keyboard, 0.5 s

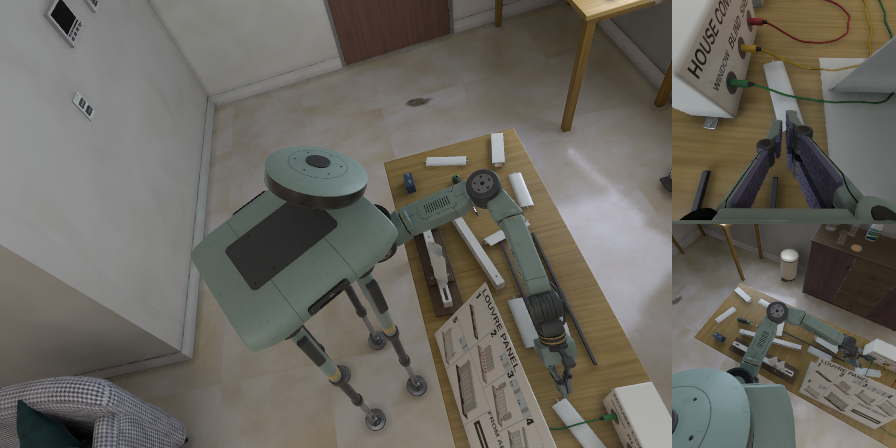R 279 1294 302, 13 78 -61, -98 1 -19, 4. Base. Camera 2170, -21 79 58, 97 26 0

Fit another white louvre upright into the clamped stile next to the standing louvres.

> d6 f14 s36 k5 e1 l1 z3
